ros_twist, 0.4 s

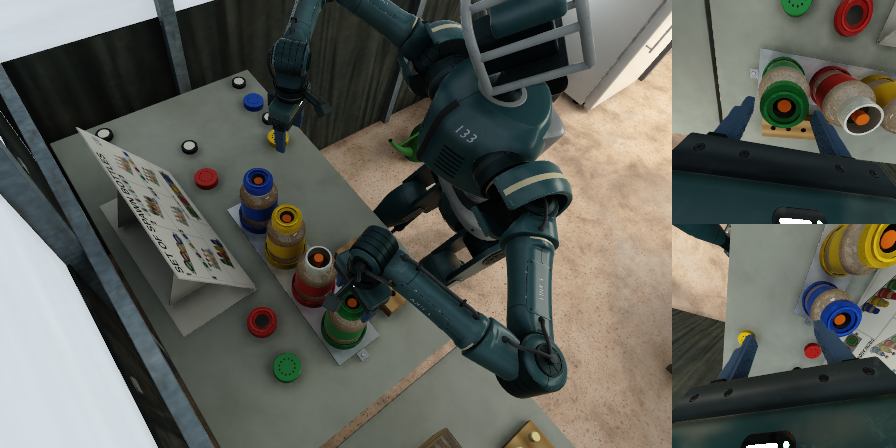R 436 -118 242, -1 -1 -100, 63 78 -1, 76. L 397 277 187, 0 0 -100, 30 -96 0, 76. Base. Camera 616 550 996, -24 -47 -85, -95 28 12

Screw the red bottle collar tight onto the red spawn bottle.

right_twist: {linear: {x: 0.000, y: 0.000, z: 0.000}, angular: {x: 0.00, y: 0.00, z: 0.00}}
right_gripper: {position: 0.077}
left_twist: {linear: {x: 0.079, y: -0.024, z: 0.081}, angular: {x: 0.00, y: 0.00, z: 1.00}}
left_gripper: {position: 0.086}
cmd_vel: {linear: {x: 0.000, y: 0.000}, angular: {z: 0.000}}
